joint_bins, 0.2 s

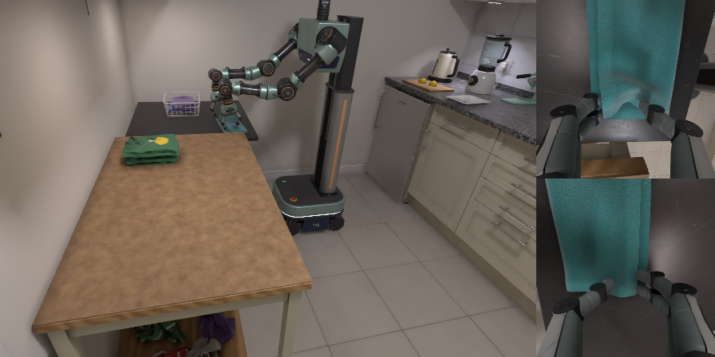R joints 44 -12 45 -5 -96 0, 599 -105 -7, -11 6 -99, 98 15 -10, 28, tips 0 -23 146, 12 22 147, -12 22 147. L joints 35 -11 61 1 -104 14, 556 104 -7, -16 -16 -97, -98 -10 17, 36, tips 0 27 145, 12 -26 147, -12 -26 146. Torso joints 691. Base. Camera 764 1768 632, -22 -84 -50, -97 22 5

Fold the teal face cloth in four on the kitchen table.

129 128 127 128 128 128 57 128 128 128 128 128 128 128 128 128 130 128 125 128 129 128 73 128 128 128 128 128 128 128 128 128 128 128 128 128
